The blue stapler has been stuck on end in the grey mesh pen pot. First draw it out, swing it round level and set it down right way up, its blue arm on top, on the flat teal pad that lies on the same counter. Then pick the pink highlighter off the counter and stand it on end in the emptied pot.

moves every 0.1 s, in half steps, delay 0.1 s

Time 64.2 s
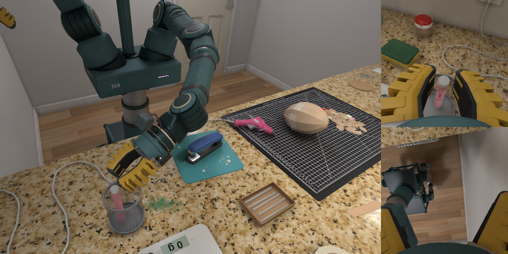C538 R383542385500600500414500449087e371474466 L467594329431543441436502576024e507560441

hold
L522468520500500500540
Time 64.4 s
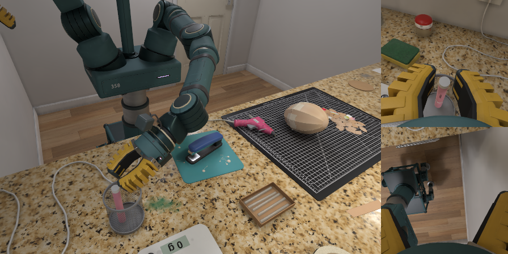C538 R383542385500600500414500449087e371474466 L467594329431543441436502576024e507560441

L545438540500500500540
L563418550499500501540
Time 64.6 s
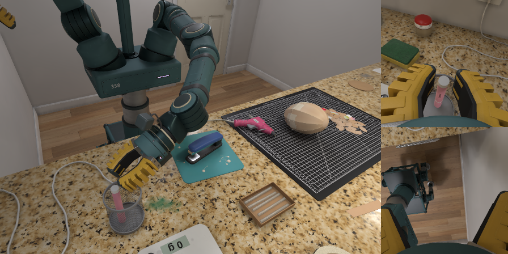C538 R383542385500600500414500449087e371475466 L467592330431543442436501577024e510558442

L554426548500502500540
L533452529500500500540e544468531
